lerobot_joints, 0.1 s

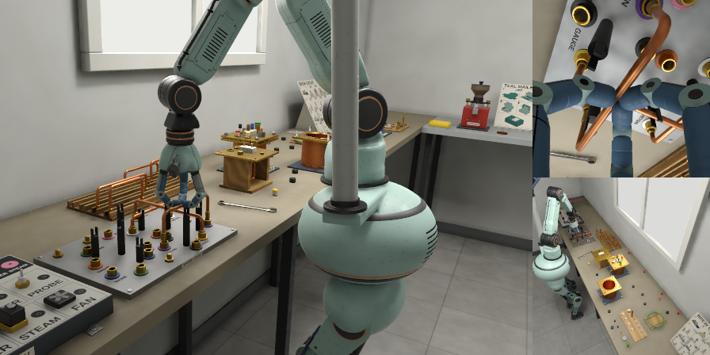R joints -49 24 121 -13 33 60, 267 302 937, 2 -5 -100, 100 -1 2, 1, tips 0 -13 132, 6 4 132, -5 4 132. Torso joints 304. Base. Camera -363 1100 1306, 45 -85 -28, -88 -48 5
{"j1.pos": -49.0, "j2.pos": 24.0, "j3.pos": 121.2, "j4.pos": -12.7, "j5.pos": 33.1, "j6.pos": 60.1, "grip.pos": 1, "thumb_x.pos": 0.0, "thumb_y.pos": -13.0, "thumb_z.pos": 131.6, "index_x.pos": 5.8, "index_y.pos": 3.8, "index_z.pos": 131.8, "middle_x.pos": -4.7, "middle_y.pos": 3.6, "middle_z.pos": 132.1, "t1.pos": 303.5, "forward.pos": 0.0, "left.pos": 0.0, "turn_left.pos": 0.0}

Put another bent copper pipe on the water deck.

{"j1.pos": -48.9, "j2.pos": 25.2, "j3.pos": 121.3, "j4.pos": -13.1, "j5.pos": 31.8, "j6.pos": 60.6, "grip.pos": 6, "thumb_x.pos": 0.0, "thumb_y.pos": 2.8, "thumb_z.pos": 119.4, "index_x.pos": -14.0, "index_y.pos": -8.1, "index_z.pos": 110.8, "middle_x.pos": 15.4, "middle_y.pos": -9.2, "middle_z.pos": 110.2, "t1.pos": 303.5, "forward.pos": 0.0, "left.pos": 0.0, "turn_left.pos": 0.0}
